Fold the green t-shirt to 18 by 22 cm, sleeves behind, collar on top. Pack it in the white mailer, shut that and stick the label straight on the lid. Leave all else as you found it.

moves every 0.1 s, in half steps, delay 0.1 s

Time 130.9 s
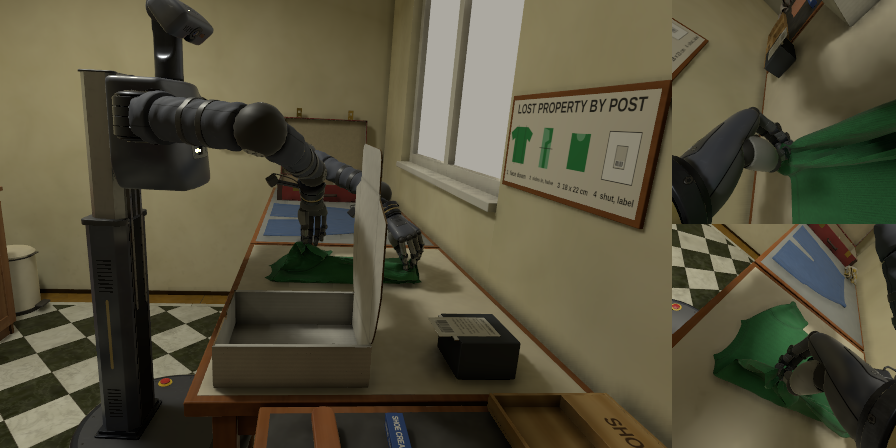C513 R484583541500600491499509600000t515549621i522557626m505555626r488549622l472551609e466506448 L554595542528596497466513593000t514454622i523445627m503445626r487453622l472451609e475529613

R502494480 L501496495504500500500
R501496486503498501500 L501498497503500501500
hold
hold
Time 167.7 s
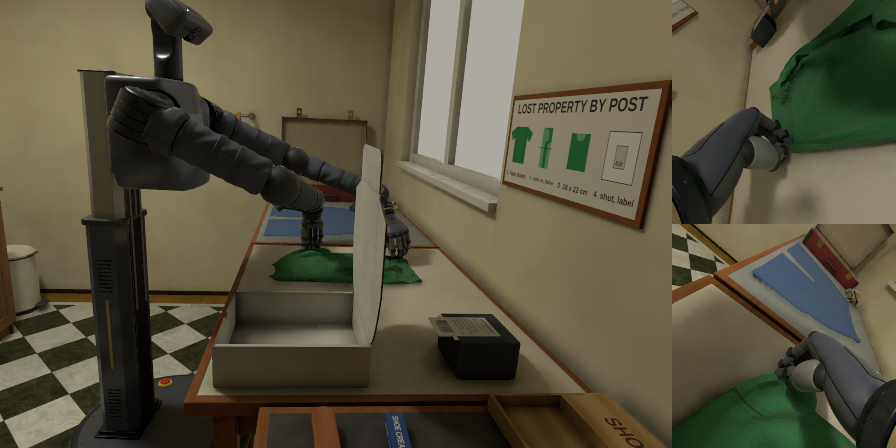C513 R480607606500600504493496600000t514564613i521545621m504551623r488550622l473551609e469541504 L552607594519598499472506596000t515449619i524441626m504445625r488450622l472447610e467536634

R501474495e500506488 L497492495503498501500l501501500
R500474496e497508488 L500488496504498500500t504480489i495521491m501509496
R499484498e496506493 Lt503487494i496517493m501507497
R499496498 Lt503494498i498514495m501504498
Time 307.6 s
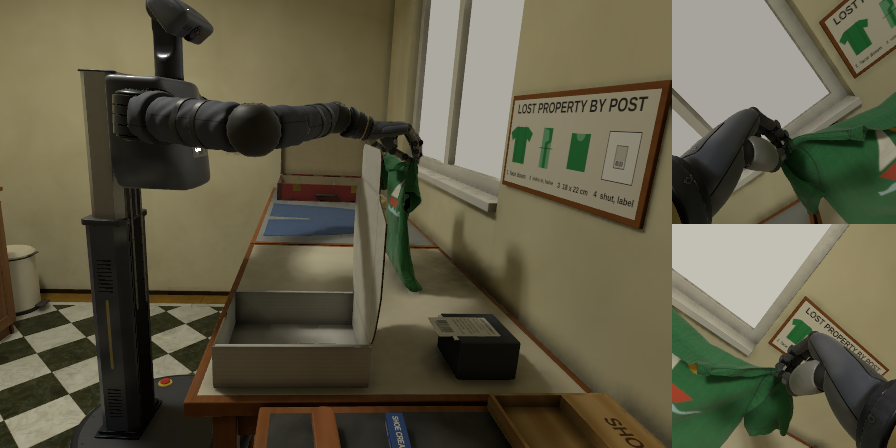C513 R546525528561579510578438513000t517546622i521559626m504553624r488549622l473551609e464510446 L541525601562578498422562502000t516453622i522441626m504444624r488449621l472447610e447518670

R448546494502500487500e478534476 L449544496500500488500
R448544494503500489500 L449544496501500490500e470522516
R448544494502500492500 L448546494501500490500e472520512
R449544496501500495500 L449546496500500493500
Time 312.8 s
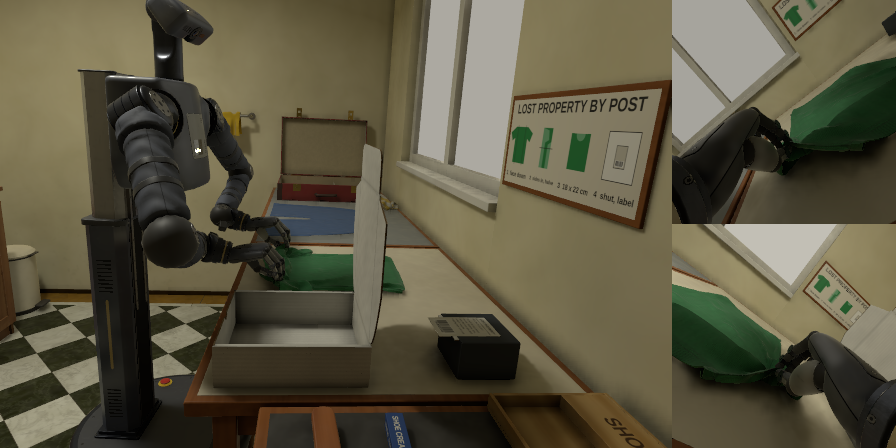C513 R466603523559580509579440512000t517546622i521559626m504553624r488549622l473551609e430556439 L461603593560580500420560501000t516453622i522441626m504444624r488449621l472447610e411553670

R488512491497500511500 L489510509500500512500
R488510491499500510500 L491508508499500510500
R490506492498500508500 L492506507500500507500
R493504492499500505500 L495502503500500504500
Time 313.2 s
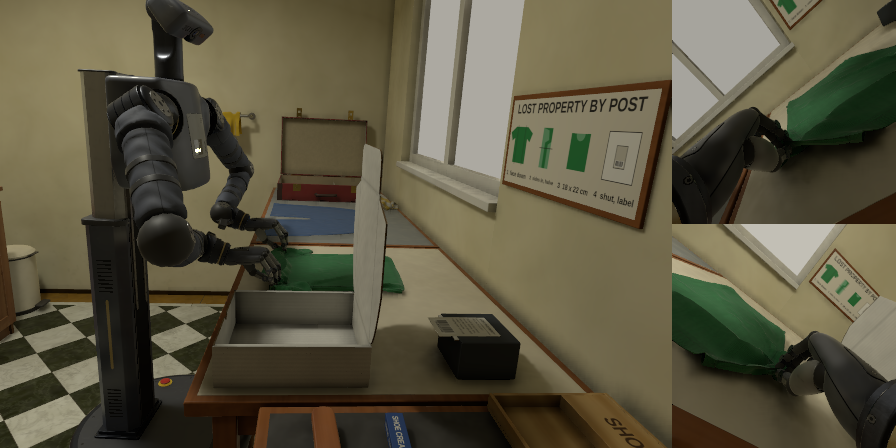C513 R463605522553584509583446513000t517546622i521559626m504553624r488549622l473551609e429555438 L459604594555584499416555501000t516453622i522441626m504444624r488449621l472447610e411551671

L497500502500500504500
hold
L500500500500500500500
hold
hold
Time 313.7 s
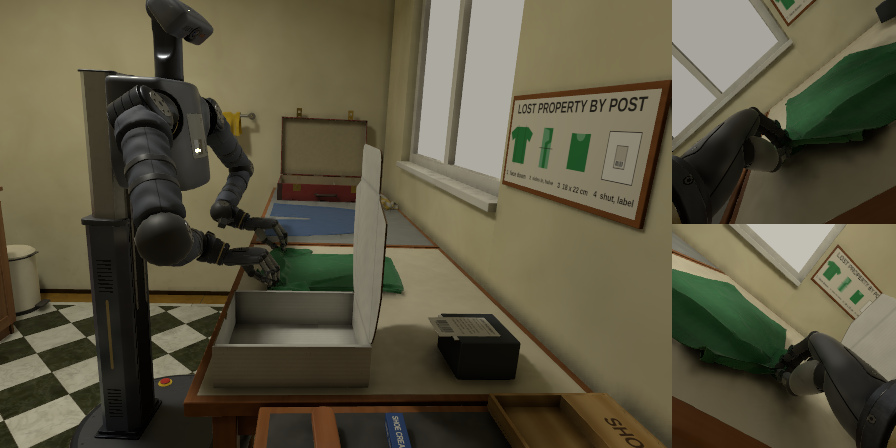C513 R463605521552585508584447513000t517546622i521559626m504553624r488549622l473551609e429555437 L459605595553585499415553501000t516453622i522441626m504444624r488449621l472447610e411550672

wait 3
R497500499t501515493i499484494m500496498r500502500l499501500 Lt501486493i498515494m500504498r500499501l500499500
R497498499t499501499i499493497m500502500r500507500l500506500 L498500501t500499499i499508497m500500499r500495501l500495500
R497498499t498491502i499499499m500505501r500508500l500507500 L497500499t499511503i499501499m500496501r500491500
Rt498484503i499504499m500509501r500511500l500510500 L497500499t499516503i499497499m500493501l500492500
R498500501t498486503i500503500r500506500 L497500499t499515503r500494500l500494500
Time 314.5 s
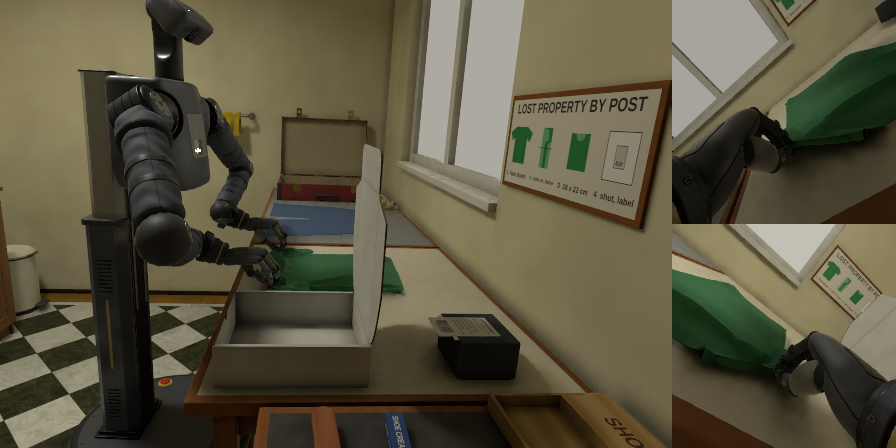C513 R462605521552585508584447513000t516544622i521558626m504555625r488555622l473556609e428555437 L458605595553585499415553501000t516456622i521442626m504443624r488444622l472443610e411550672

Rt499489501i500507500m500508500r500508500l500508500 Lt500510501i500493500m500494500r500493500l500493500
R497498499t500497500i500503500m500503500r500504500l500504500 L498498501t500504500i500497500m500497500r500495500l500495500
Rt500494500i500506500m500505500r500506500l500507500e505496501 L497498499t500504499i500495500m500495500r500494500l500493500
R497500499t500496500i500503500m500502500r500503500l500504500 Lm500497500
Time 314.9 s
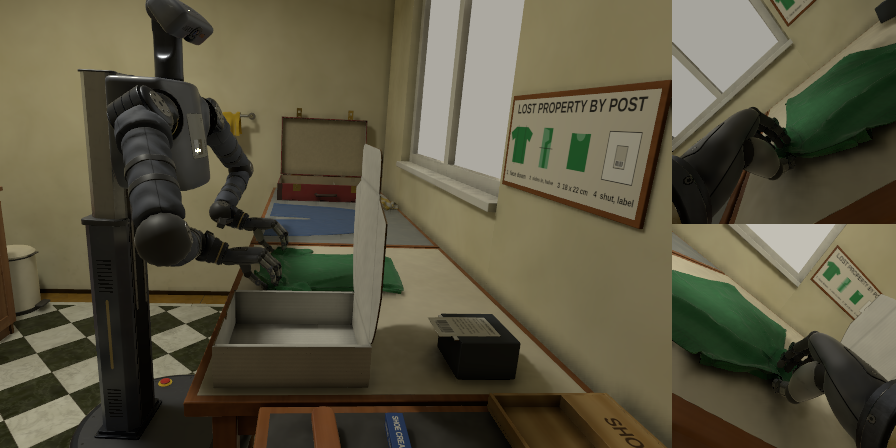C513 R462605521552585508584447513019t515530624i521564625m504565625r488564622l472566609e428555437 L458605595553585499415553501021t515471625i521436625m504436625r488435621l472434610e411550672

Rt500494500i500506500m500506500r500506500l500506500 L497500499t500505500i500494500m500495500r500495500l500494500
R497500499i500503500m500503500r500503500l500503500 Lm500496500
Rt500490500i500506500m500506500r500506500l500506500 Lt500506500i500495500m500494500r500495500l500495500
R497500499i500503500m500503500r500503500l500503500 L498500501t500506500m500496500
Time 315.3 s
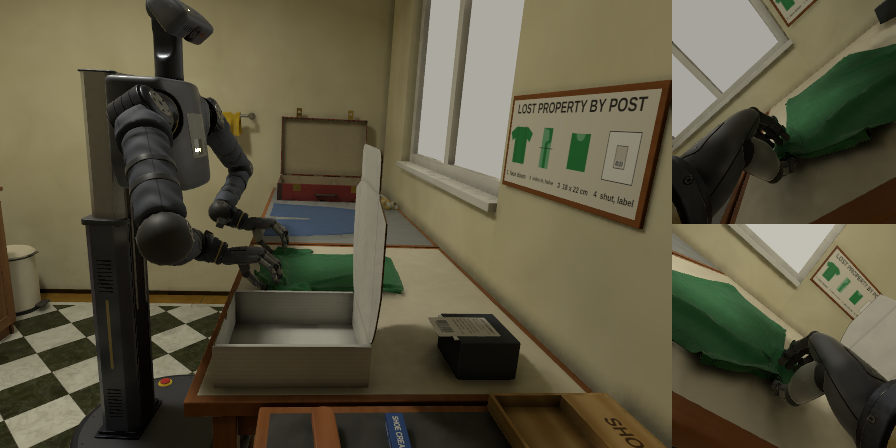C513 R461605521552585508584447513028t515527624i521569625m504570625r488570622l472572609e429554437 L457605595553585499415553501030t515475624i521430625m504430625r488430622l472427610e411550672

Rt501487500i500506500m500506500r500506500l500506500 L497500499t500510500i500495500m500495500r500495500l500495500
R497498499500498500500t501487501i500504500m500504500r500504500l500504500 L496500500499500498500t500510501
R493490500t501487501 L493490500500500496500t500510501
R490480499498496501500t500488501 L488480500500500496500t500510501
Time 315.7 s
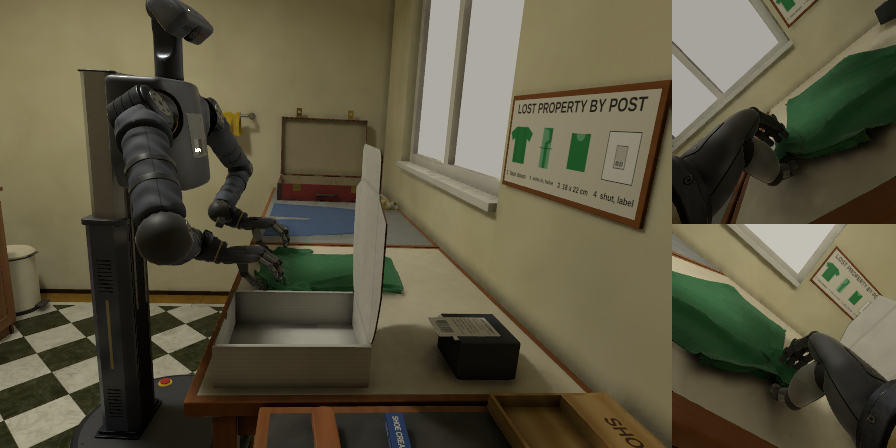C513 R461604521552585509584447514042t516519624i521576626m504576625r488576622l472579609e428554436 L457604595554584499416554501041t515480624i521424625m504424625r488424622l472422610e410550672

R493474497498492501500 L490470499500500496500
R500472496499488503500t499500500 L496466498501502497500t500499500
R509476495498482508500t500511499i500496499m500498499 L511464496502504499500t501490499i500502500m500501500
R517478494497476514500t500505500i500499500m500499500r500499500l500499500 L527464495501506502500t500495500i500501500
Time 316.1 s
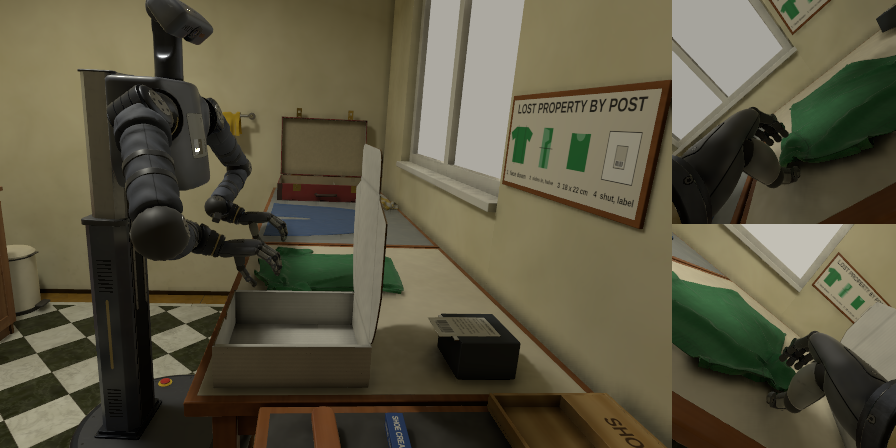C513 R460599520551586511584448518052t515510624i521576626m504576625r488577622l472579609e428550433 L455598594556583499417556502049t515488625i521424625m504424625r488424622l472421610e409549673

R524482493494474518500e515428463 L541468491502508503500t500494500i500503500m500502500
R526484493492472521500t500505500i500498500m500498500 L549472489503510505500t499500500i500500501m500501500r500501500l500501500
R529488494490470522500t500503500i500501500m501500500 L554476489503512505500i500499500e535478504
R527490495491472520500t500506500i500498500m500499500 L553482487503512505500t500501500m500499500
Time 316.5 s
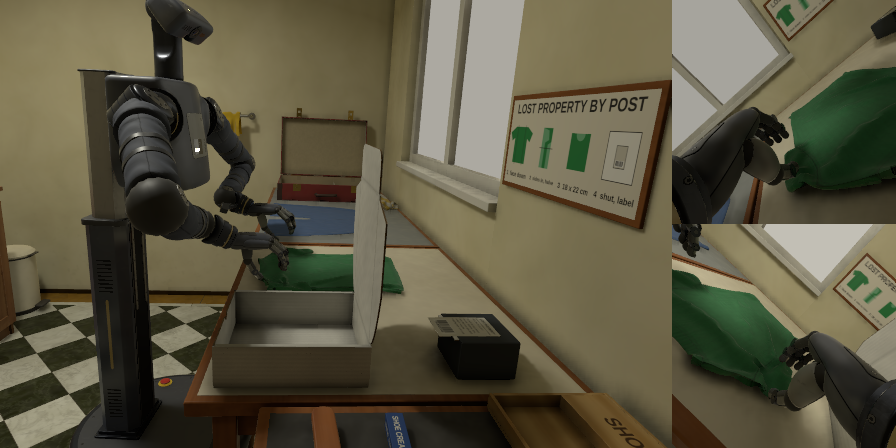C513 R464595519537592515584460537043t515516624i521574625m504575625r488576622l472578609e431536426 L463591593554584497416554507040t515480624i521426625m504425625r488424622l472422610e413545675

R517492497496482512500t499500500i500501500m500501500 L533488492
R506496499i500501500 L511496498
Rt500498500
hold
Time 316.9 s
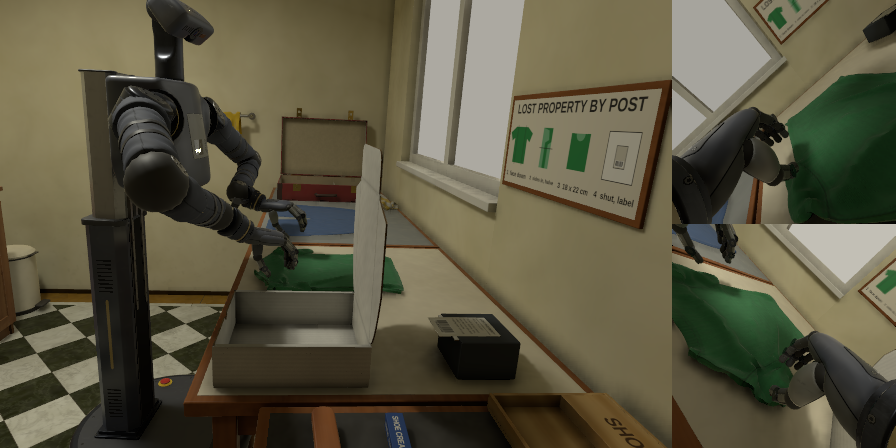C513 R467594518526595516581470550041t515519624i521575625m504575625r488576622l472578609e432527422 L470589591551586496415551513042t515481624i521425625m504425625r488424622l472422610e418543675

R502502499498498501500 L503500498
R510500497496490505500 L523496491502506503500
R517498494495480508500 L545492485504512507500
R520496495494474509500 L557490478505514509500
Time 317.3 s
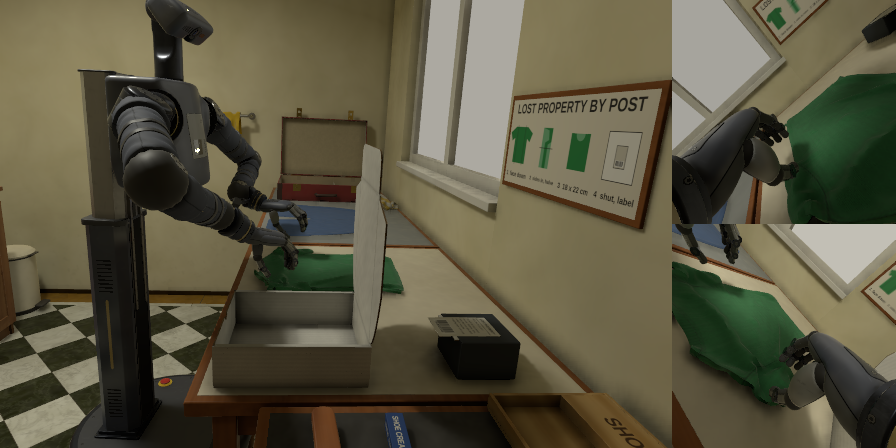C513 R468594518524596515580472553042t515518624i521575625m504575625r488576622l472578609e432526422 L472589590551586495415551515042t515481624i521425625m504425625r488424622l472422610e419542675

R520496495494474509500 L557492470506516510500
R519496493494476509500 L560492464507518512500e555488483
R519496493492476507500t500501500r500499500l500499500 L563492462507520512500e561484477
R517496494494474506500i500499500m500499500 L565492456510522513500e563484473
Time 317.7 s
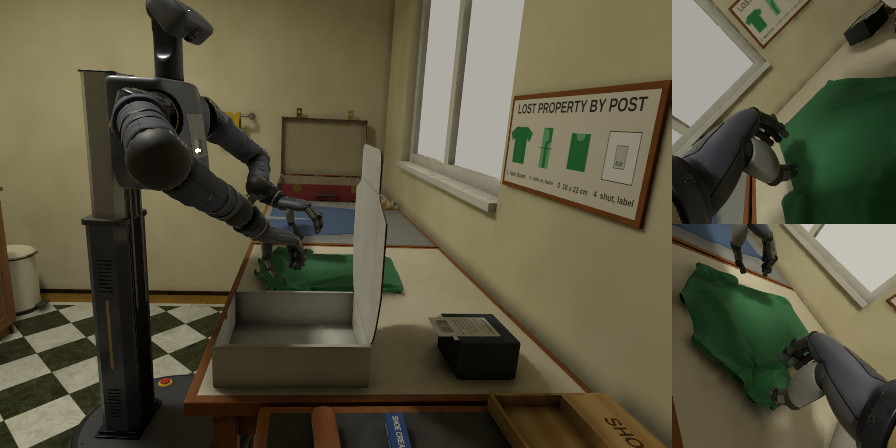C513 R472594517515598514570480568042t515518624i521575625m504575625r488576622l472578609e434517421 L485587584543590494414543527042t515481624i521425625m504425625r488424622l472422610e428540672

R516498495494474506500 L565492454511522514500e567482469
R517498494494476506500 L566494451511522514500e571480462
R516498495495478503500e528460516 L562494451510522513500e565480461
R510498497497486502500e508488505 L538496470e539484476
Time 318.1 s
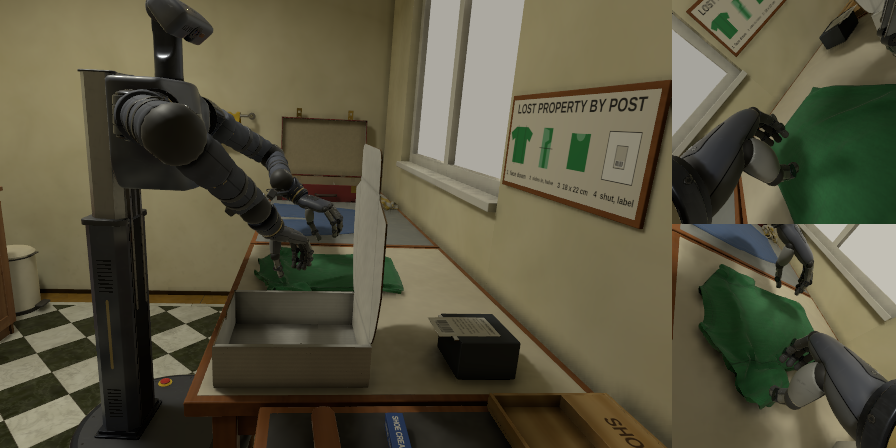C513 R476593515507599511555487583040t515519624i521574625m504574625r488575622l472577609e442505424 L500586572531595495417530547042t515481624i521425625m504424625r488424622l472422610e447535663

Re489514493 L511498491501504502500e512494493
Re478530487
Re476534487
Re478532490
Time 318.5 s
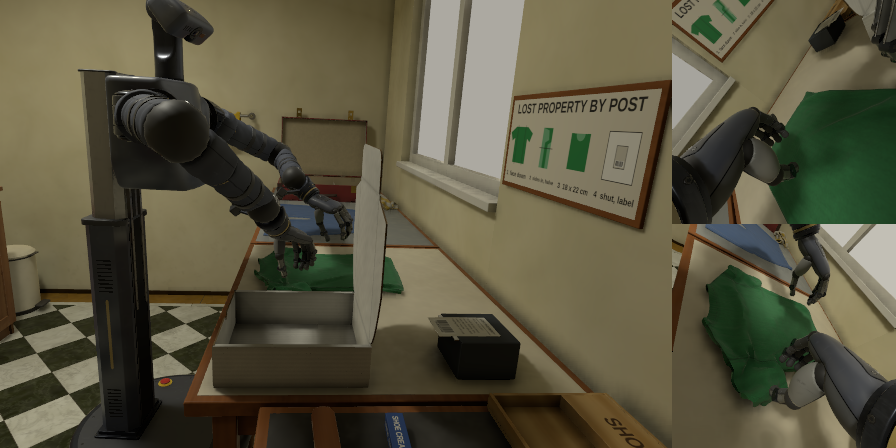C513 R476593515506599511551488585040t515519624i521574625m504574625r488575622l472577609e440508423 L503585570529596496418527550042t515481624i521425625m504424625r488424622l472422610e448534662

Re480532494
Re479530492
Re477532493
Re474534492
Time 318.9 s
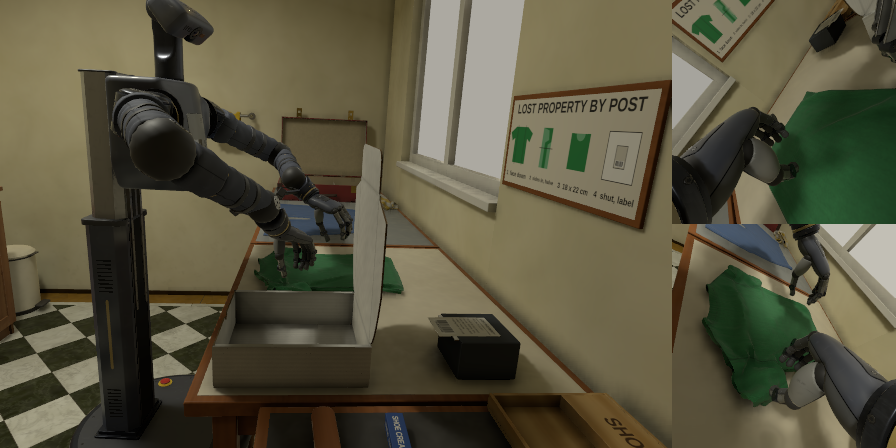C513 R477593515506599510551488585040t515519624i521574625m504574625r488575622l472577609e435515421 L503586570529596496418527550042t515481624i521425625m504424625r488424622l472422610e448535662

Re475534494
Re479532496
Re479534501
Re476534498
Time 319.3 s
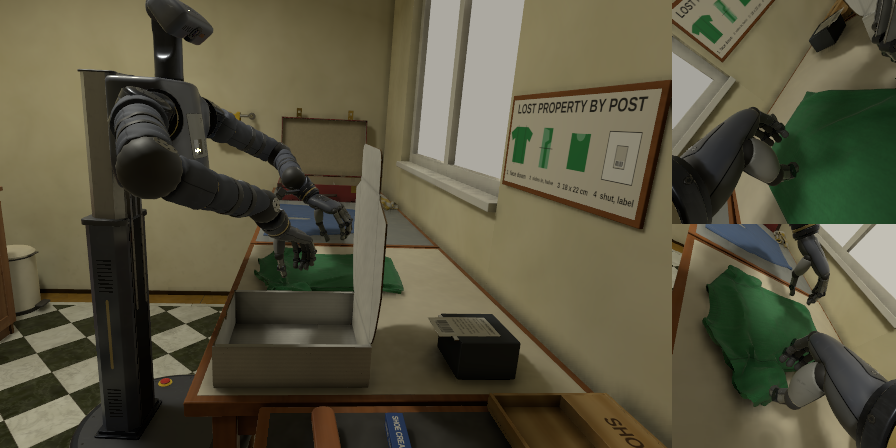C513 R477593515506599510551488585040t515519624i521574625m504574625r488575622l472577609e429524420 L503586570529595496418528550042t515481624i521425625m504424625r488424622l472422610e448535662

Re477532500
Re478534502
Re479534503 L501500497
R504500500500492500500 L520500483503508505500
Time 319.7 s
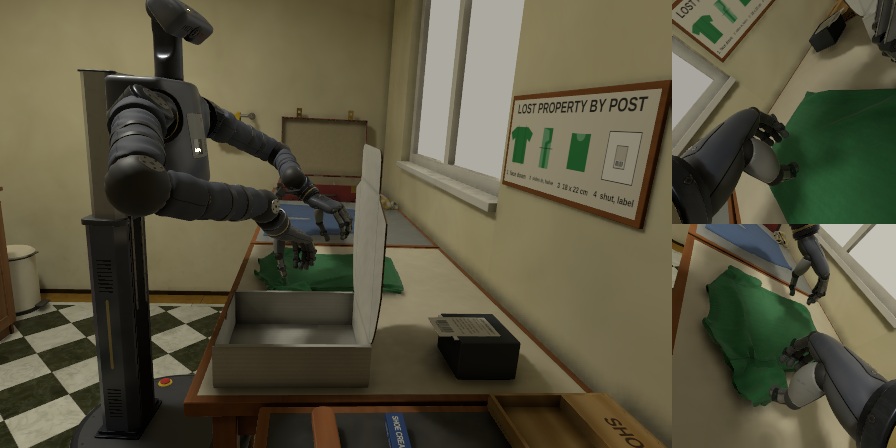C513 R476593515506599510551488585040t515519624i521574625m504574625r488575622l472577609e424532421 L503586570529596496418528550042t515481624i521425625m504424625r488424622l472422610e448535662

R510498497498482501500 L546498463508516509500
R515498493497476502500 L560496448511522507500
R512502493498474501500 L560498445511522507500
R509500495500474500500 L555500448511522507500
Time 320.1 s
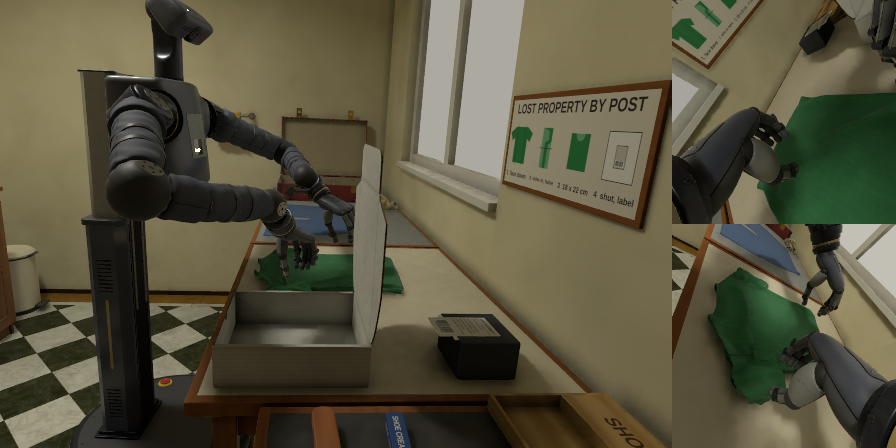C513 R478593514504599510542490590040t515519624i521574625m504574625r488575622l472577609e426531421 L511585563525597498423521560042t515481624i521425625m504424625r488425622l472422610e457531655

R507500496498474501500 L553500449512522504500e552466438
R507502496498474501500 L552504450511520503500e548466436
R510506497500474500500 L552508447511520503500e541472433
R509508495500474500500 L551512446511522503500
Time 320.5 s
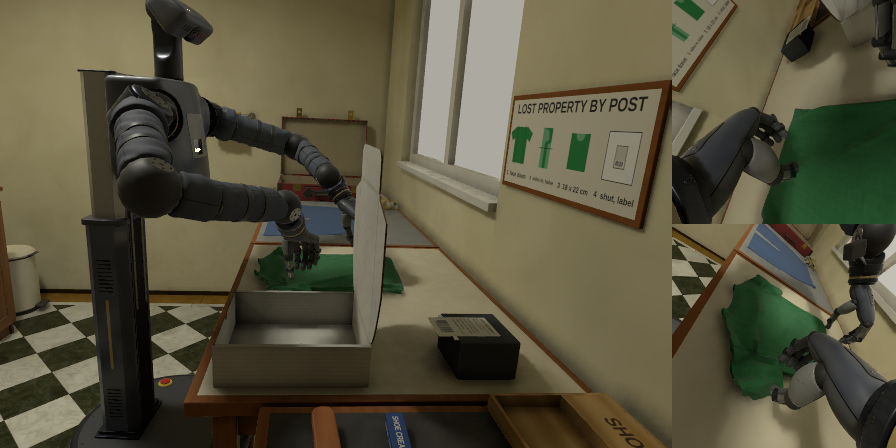C513 R480593513502600510523490597040t515519624i521574625m504574625r488575622l472577609e430530422 L523586552521598503433512573042t515481624i521425625m504424625r488425622l472422610e468524641

R507508496500474500500 L550512444513522502500
R505508497502474499500 L547516446513522502500
R505510497502474499500 L546518444512522500500
R505512497500476500500 L543518448512520500500
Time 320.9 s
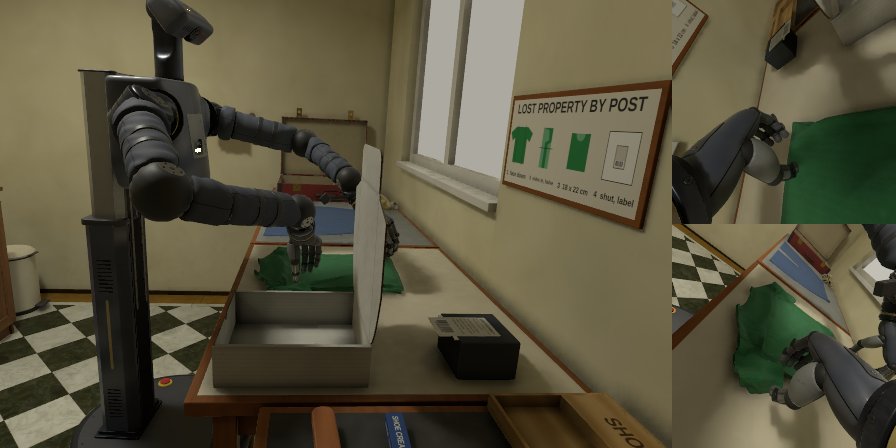C513 R481595512500599510504490599040t515519624i521574625m504574625r488575622l472577609e433532425 L534589540519598509445503584042t515481624i521425625m504424625r488425622l472422610e475521624

R504510495500478500500 L539516453511518498500
R503508498500482500500 L529514464508514498500
R502506499500488500500 L519510474506510499500
R500502500500494500500 L511506487
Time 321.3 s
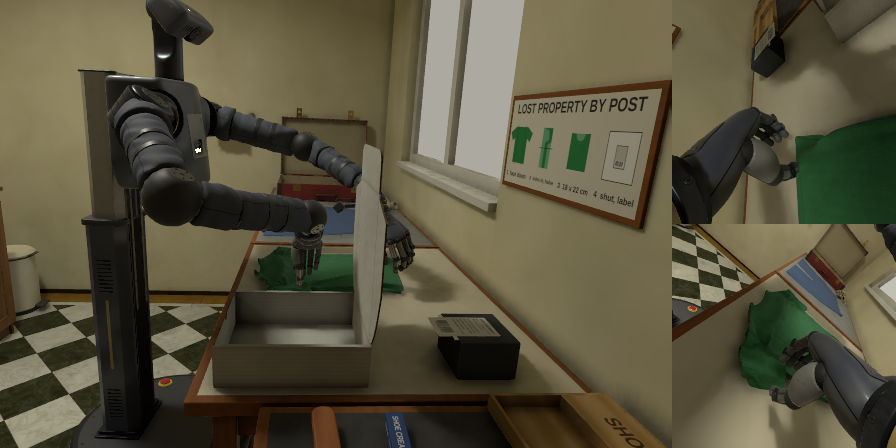C513 R482597511498599511487489599040t515519624i521574625m504574625r488575622l472577609e436534428 L542593529521597514457496590042t515481624i521425625m504424625r488425622l472422610e477523606

L504502495502502499500
hold
hold
R498502504497498499500r500499500l500499500 L500502500502500499500i500501500m500501500
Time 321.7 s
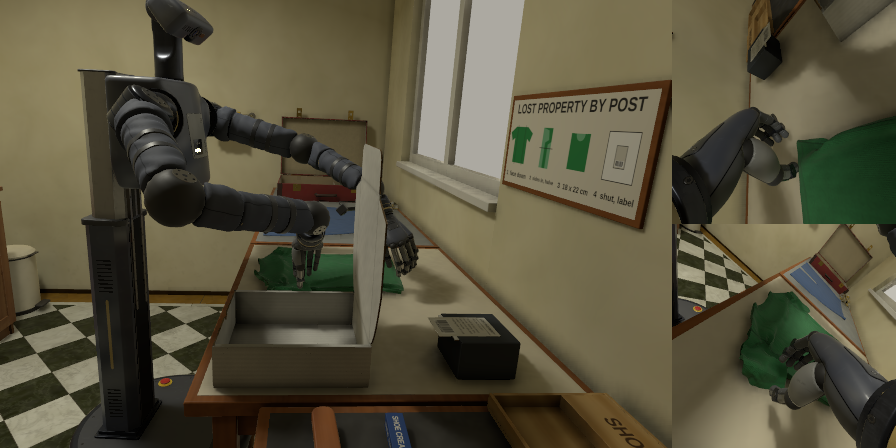C513 R482597511498599511484489598040t515519624i521574625m504574625r488575622l472577609e437534428 L544594528522596515460495591042t515481624i521425625m504424625r488425622l472422610e477524602

R496504505497496499500 L501506497i500499500m500500501r500501500l500501500
R494506509496494498500t500505500i500497500m500499500 L500510496503502498500t500494499i500502500m500501500
R492510510495492499500t500502500i500498500m500498500r500499500l500499500 L500514493503504498500t500498500m500502500r500502500l500501500
R492512510495492499500t500507499i500496500r500499500 L500518493503504498500t500493499i500504500m500503499l500502500
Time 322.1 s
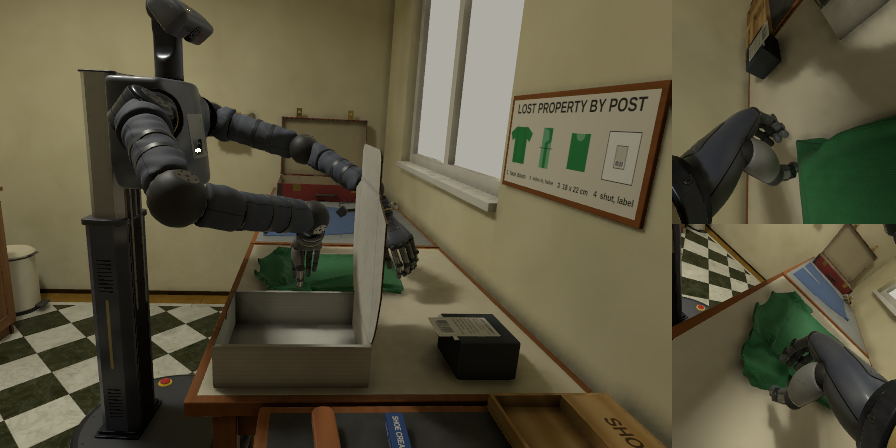C513 R481598512499600509482491598038t515520624i521574625m504574625r488574622l472576609e438535429 L544595527523596517460494591041t515480624i521425625m504425626r488425622l472423610e476524600

R492512510495492499500t500499500i500499500r500498500l500498500 L501522495503504498500t500500501r500502500
R494514509t500499500r500499500 L501522495503502498500t500495500i500502500m500502500
R496514505i500501500 L501522495t500502500i500500501m500501500e491522485
R497516502500498500500 L501522497t500502500i500499500e490528487
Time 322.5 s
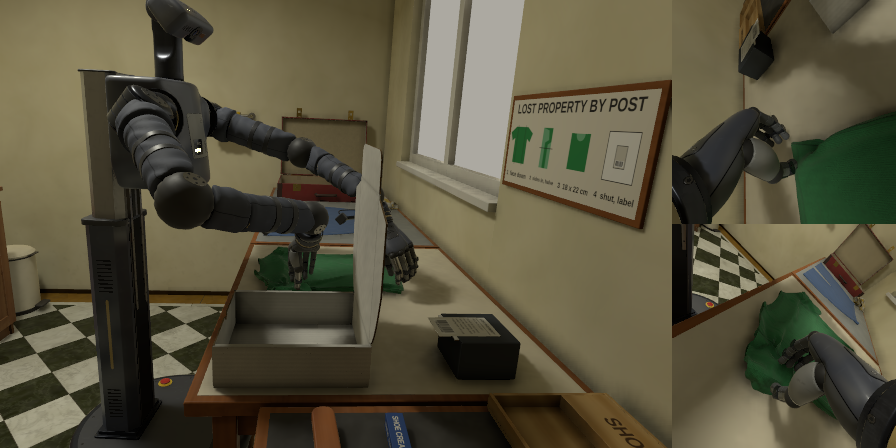C513 R480601514499600505476495597034t515523624i521571625m504572625r488573622l472575609e440536431 L544599526524595518462492592033t515476624i521429625m504428625r488427622l472425610e475527596

R498514501 L502522499
R498514501 L502520499499500498500
R500512500 L502518499
R500508500 L500514500497500499500
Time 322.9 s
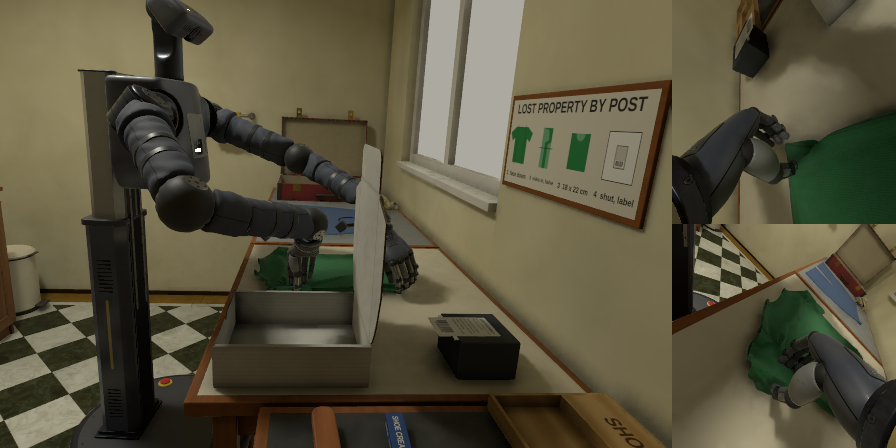C513 R480604514499600505475495597035t515522624i521572625m504572625r488573622l472574609e440538432 L545604525525595518462492592035t515478624i521428625m504428625r488428622l472425610e473531594

R500506500 L500508500
hold
hold
hold
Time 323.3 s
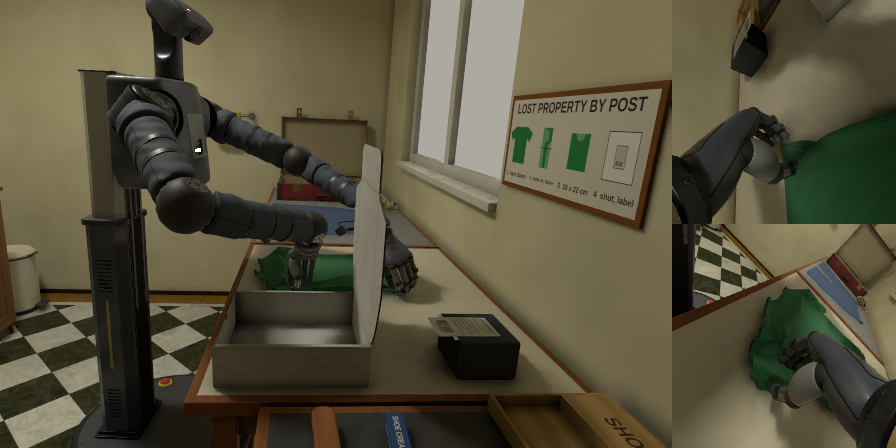C513 R480606514499600505475495597035t515522624i521572625m504572625r488573622l472574609e440538432 L545606525525595517462493592035t515478624i521428625m504428625r488428622l472425610e473533593

hold
R500502500 L500502500
R500504500
R498506501 L500504500
R498506501
R500506500 L499504503
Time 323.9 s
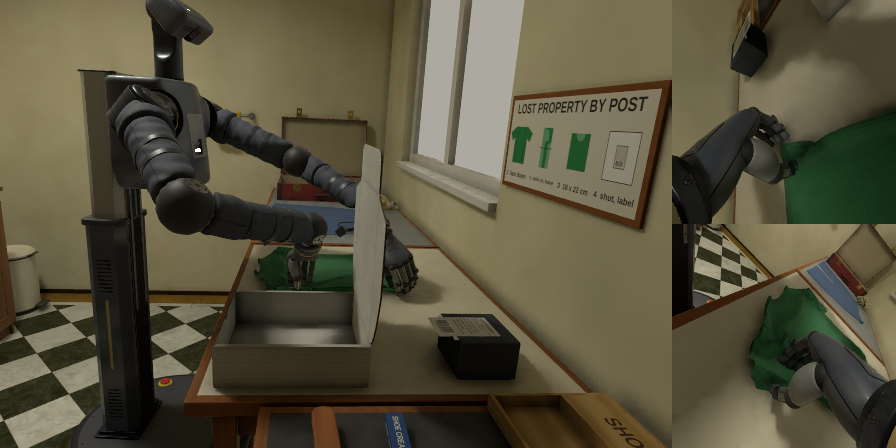C513 R479607515499600505475495597035t515522624i521572625m504572625r488573622l472574609e440539432 L545606525525595517462493592035t515478624i521428625m504428625r488428622l472425610e473533593

R500508500
L501506502i501500501
Rt500499501
L501508502
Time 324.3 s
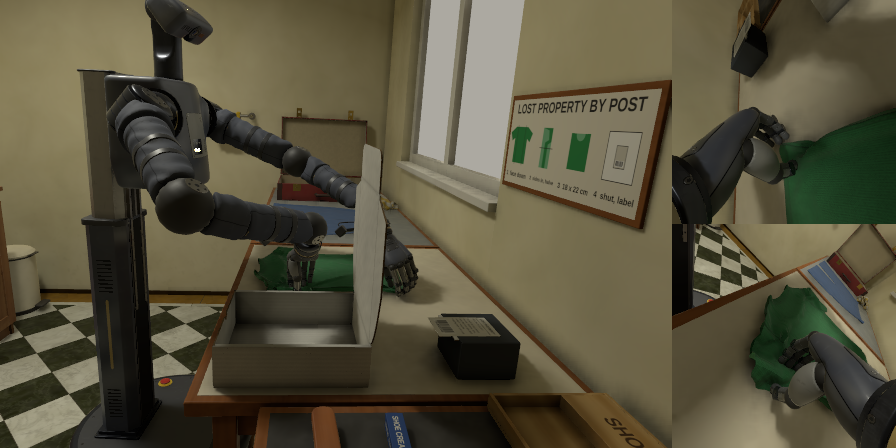C513 R479607514499600504476496597035t515522624i521572625m504572625r488573622l472574609e440539432 L545606525525595517462494592035t515478624i521428625m504428625r488428622l472425610e472533593

R500506500
hold
Rt500499500
R500506500
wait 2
Rt500498500 L500508504500502500500
L500506504496502498500i501498500
L500506504493502497500
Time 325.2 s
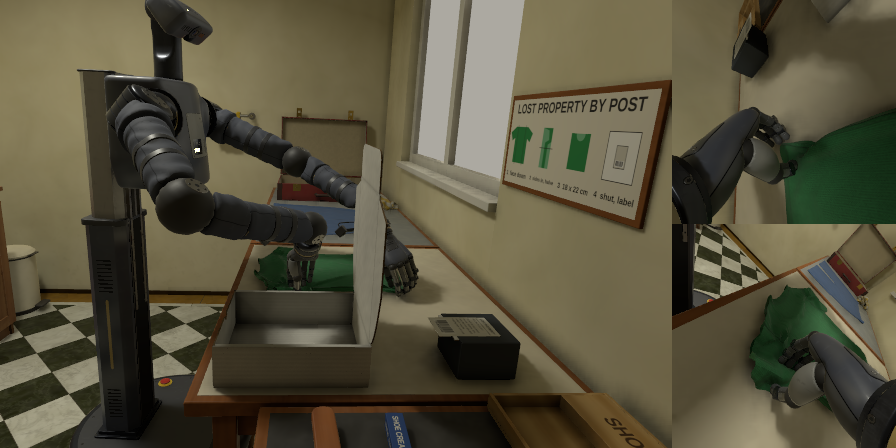C513 R479607515499600504475496597035t515522624i521572625m504572625r488573622l472574609e440539432 L545606525526595515463495593034t515478624i521429626m504428625r488428622l472425610e472534594

R500508500 L499506503495502499500
Rt500503500i500498500m500499500r500494500l501495500 L499506503496502500500t500496499i500502500r500506500l500507500
Rt501513498i500493499m500497500 L499506503t501487497i499507499m500503499
R500506500t502523494i500488497m500494498l500496500 L499506505t502478494i499512497m500505498
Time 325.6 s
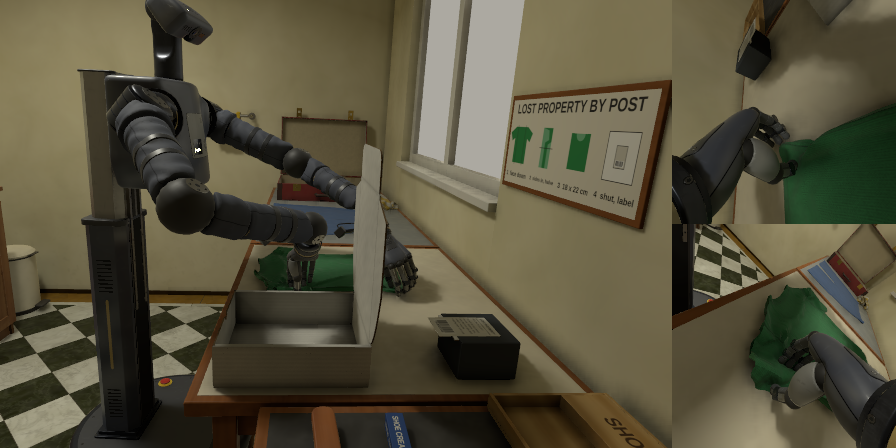C513 R480607515500600504475496597034t515522624i521570625m504572625r488570622l473572609e440539432 L545607525528596510464500593032t515476624i521428625m504428625r488431622l472429610e472535597

R500506500t502524493i500488497m500493498r500497500l500497500 Lt502478494i500513497m500506499
Rt501517495i500490498m500493499r500496500l500496500 L500506507503500501500i500510498m500506499r500502500l501502500
R500504500m500495500r500496500l500496500 L499504505t501492498i500507499m500505500r500504500l501504500
Rt501507498i499492498m500495500r500496500l500495500 L499504505t501494498i500507499m500505500r500505500l500505500
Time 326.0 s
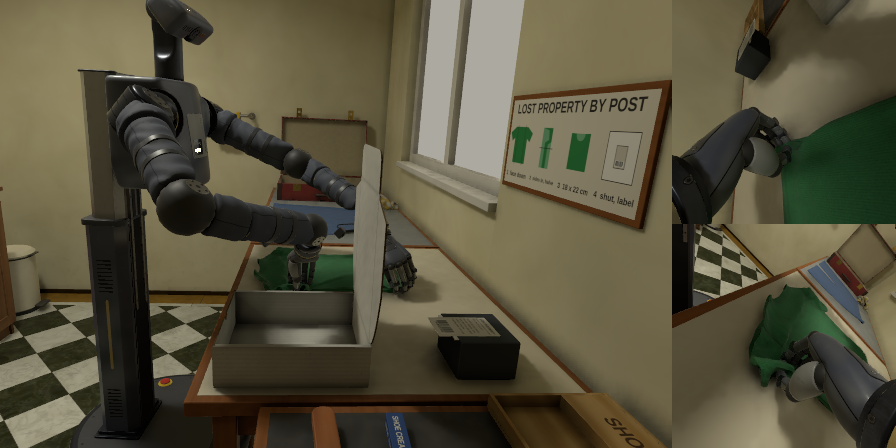C513 R480608515499600505475495597003t517544619i521560623m504564623r488565622l473568609e440539433 L545607526527596511464500593003t517455619i521440623m504435623r488434622l472432610e472535597

R499506498r500496500l500495500 L499506505m500504500r500505500l500504500
Rt501509496i500491497m500495499r500496500 L500508507t501492497i500509498m500504499r500504500l500504500
R501508497i500490497r500497500l500497500 L500508507503498501500r500503500
Rt501510496m500496499r500498500 L500508507t501491496i499510497m500503499r500502500l500503500
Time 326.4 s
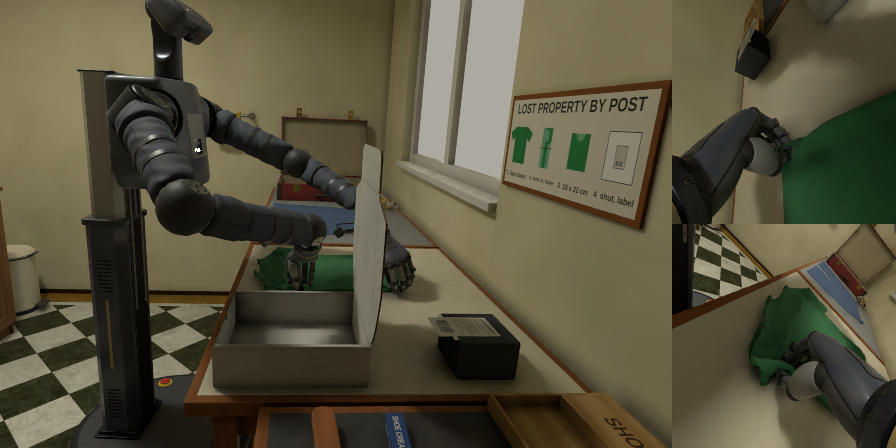C513 R479607515499600505476495597001t516544620i520560624m504561624r488560622l472562609e440539433 L545607527528596511464500593000t517455619i521440624m504440623r488440622l472438610e472535598

Rr500498500 L500508507504500502500t501490496i499511497m500503500r500502500
Rt501511496i500489497m500496499l500499500 L499510510t501489496m500503500r500502500
R501508497l500499500 Li500512496l500502500
Rt501512496i499488497m500495499r500498500l500498500 L499510510t501488495i500513496m500504499r500502500
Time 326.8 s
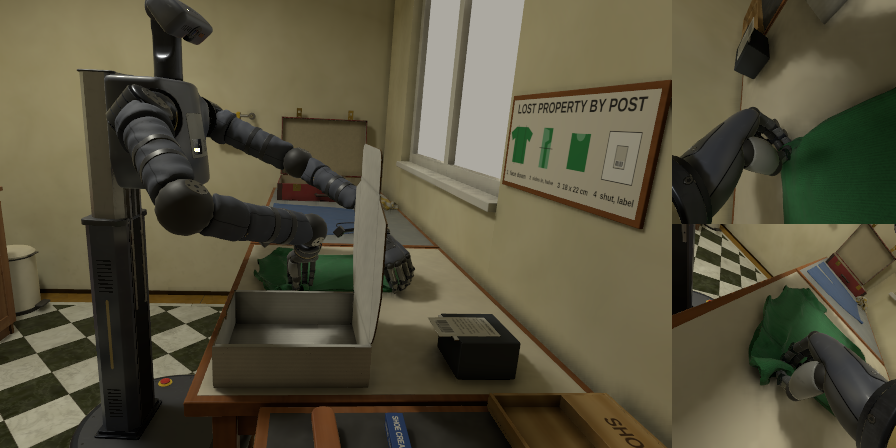C513 R479607515499600506476494597001t517544620i521560624m504560624r488558622l472560609e440539433 L544607527527596512464499593000t517455620i520440625m504442623r488443622l472441610e473535599

Rt501513495i499488496 L499510510t501488495r500502500l500502500
Ri499487496r500498500l500498500 L499510510504498502500
R501508497t501514494m501494498r500498500 L499510510t501487494i500514495m501504499r500502500l500502500
hold
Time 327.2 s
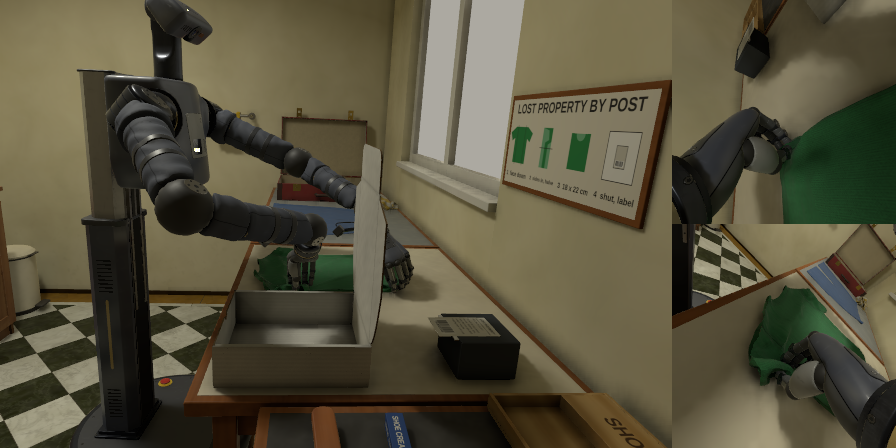C513 R479607515499600506476494597001t516543621i520559625m504559624r488556622l472557609e440539432 L544607528527596513463498593000t517454621i521440625m504443624r488445622l472443610e473534600

Rt501515494i500486495l500499500 L500510507
R501508497r500499499 Lt501486494m500504498
R501506497m500494498l500499500
Rt501516493r500499500 Li499515495m500505498
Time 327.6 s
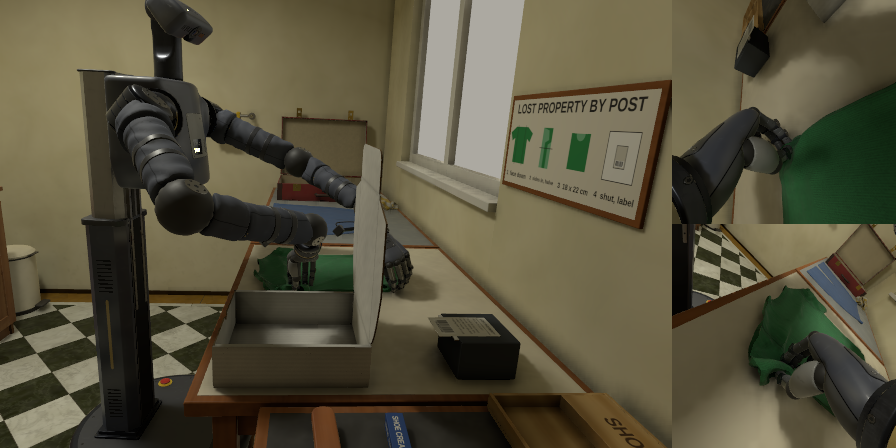C513 R479607514499600505476495597000t517544621i521559625m504558625r488554622l472556609e440539432 L544607529527596513463498593000t517454621i522440625m504443624r488446622l472444610e473534600

R501508497i499485495l500499500 Lr500501500
Rr500499500 Ll500501500
Rm501493497 L500510504t501485493
Rr500499500l500499500 Lm500505498
Ri499485494
Rr500499500 Li498515495
hold
Lr500501500
Lt501484493i499516494m500505498l500501500
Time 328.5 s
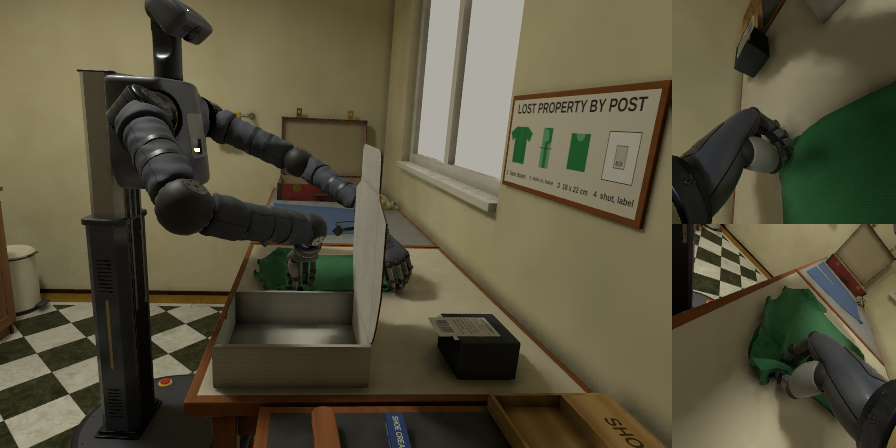C513 R479607514499600506476494597000t517543622i521559626m505558625r487553622l472554609e440539432 L544607528526596513463498593000t516455621i520441626m504444624r488448622l472445610e473534600

hold
hold
Li500516494
Lm501505498
hold
L500510504503500501500
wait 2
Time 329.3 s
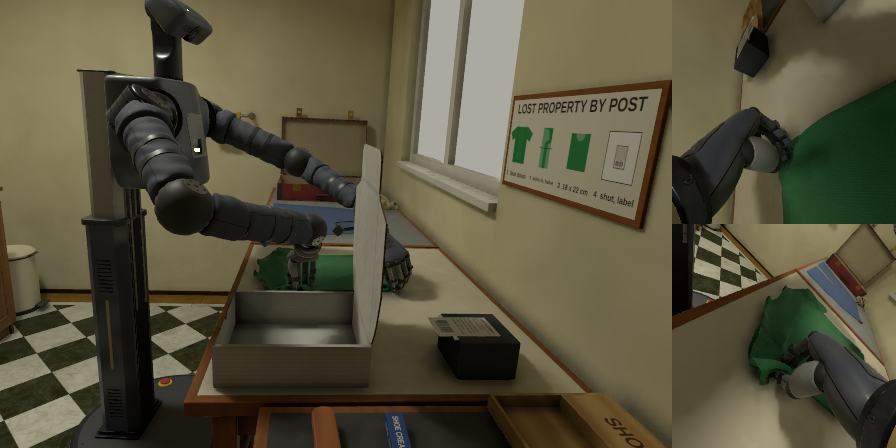C513 R479607514499600506475494597000t517543622i521559626m505558625r487553622l472554609e440539432 L544607529526596513463498593000t517455622i521441626m504444625r488448622l472446610e473534600

hold
R501504497 L500508504
R502498499497502499500 L500504504500500500500
R500490500 L501500506
R499482503498502501500 L500494504499500498500
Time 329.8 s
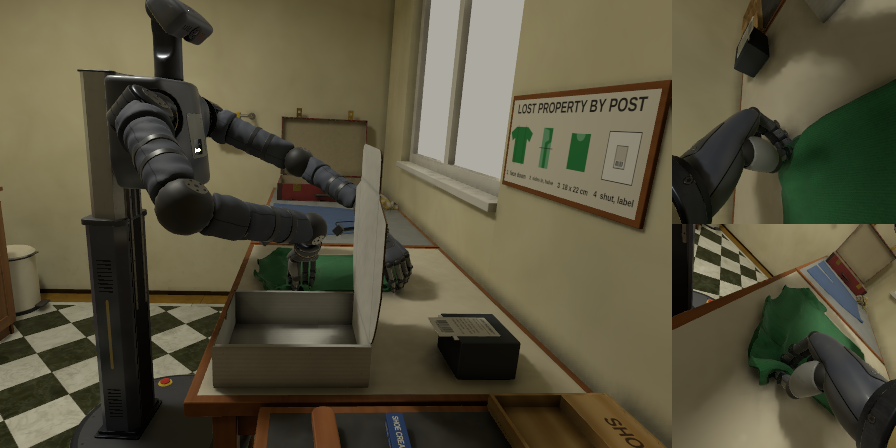C513 R479606514499600504476495597000t517543622i521559626m505558625r487553622l472554609e440538432 L544607529527596513463498593000t517455622i521441626m504444625r488448622l472446610e473534601

R500476504498504501500 L502488503497500499500
R499474505497506499500 L501486502497500499500t501487494i499515495
R498476508497504499500 L499486503496500498500t500494498i500511497m500503499
R499480510496504500500 L498488504495500499500t499496499i500509497m500502499r500501500
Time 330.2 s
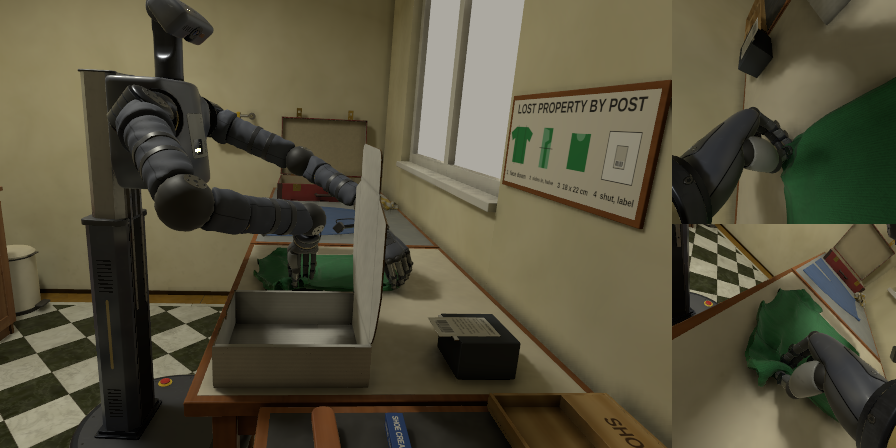C513 R479602515499600503479497598000t517543622i521559626m505558625r487553622l472554609e440537431 L544604530527596511463500593000t517455622i521441626m504444625r488448622l472446610e473534603

R499482514496504500500 L501490509495500499500l500501500
R497482518495504499500 L502492511495500499500
R497482523495504499500 L499492510495500499500
R497484525495506499500 L497492511495500499500
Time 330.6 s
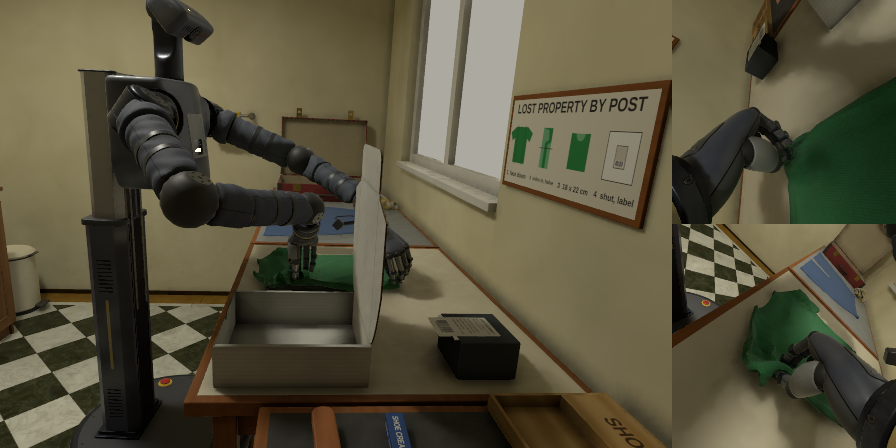C513 R479597518500600499482501598000t517543622i521559626m505558625r488553622l472554609e442536432 L544602531528596507463504593000t516456623i521443626m504444625r488449622l472447610e474533607

R496486528495506499500 L498492513495502499500
R497488530495504499500 L499494514495502499500
R497488530495504499500 L499494514495500499500
R497490530495506499500 L499496514495500499500
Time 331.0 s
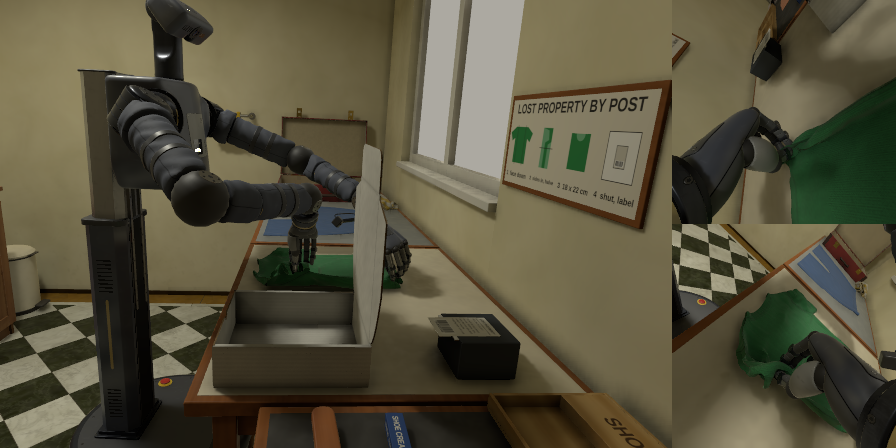C513 R478594525500600495486505599000t517543622i521559626m505558625r488553622l472554609e446536436 L544600534530595503464509593000t516456623i521443626m504444625r488449622l472447610e473534614

R496494528493506500500 L499496514493502500500
R496496528493504500500 L499498514493502500500
R498500527493504500500 L499500514493502500500
R498502527492506498500 L499500514492502498500
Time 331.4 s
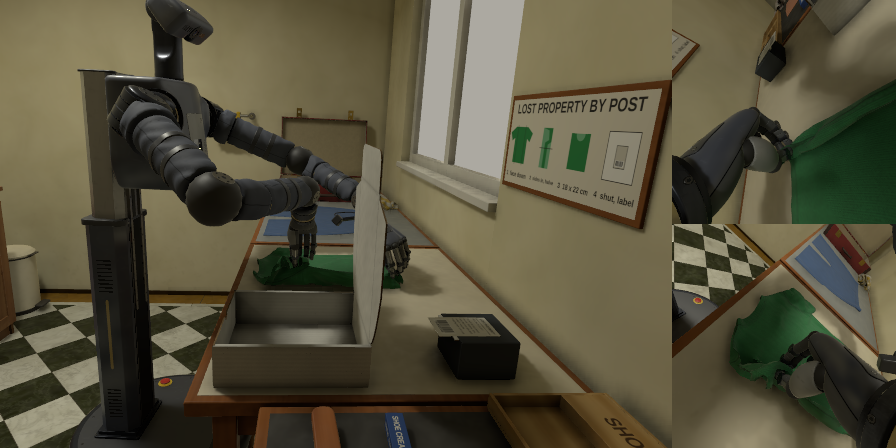C513 R478593531500599489490511599000t516543622i521559626m505558625r488553622l472554609e451536441 L544600537530595497465514593000t516456623i521443626m504444625r488449622l472447610e472535618

R498502527492506498500e524498525 L499500514492502498500
R498502527492506498500t501517492 L499500514492502498500
R498504527490504499500 L499502517493502500500
R496506528490504499500 L498502515493502500500
